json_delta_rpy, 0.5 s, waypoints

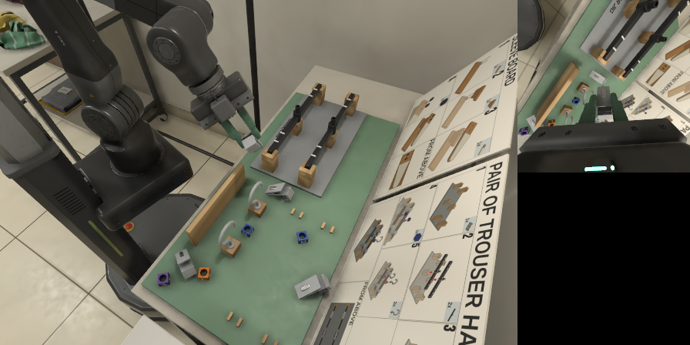R 197 -391 184, 24 -42 -88, 82 -39 41, 25. Base. Camera -84 -746 630, 40 48 -78, 72 -69 -5

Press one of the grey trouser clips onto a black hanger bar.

{"arm": {"position": {"x": 73.4, "y": 50.6, "z": -29.0}, "rotation": {"roll": -3.5, "pitch": 19.9, "yaw": 27.8}, "grip": 0.00}, "base": {"forward": 0.1, "left": 0.1, "turn_left": 0.0}}
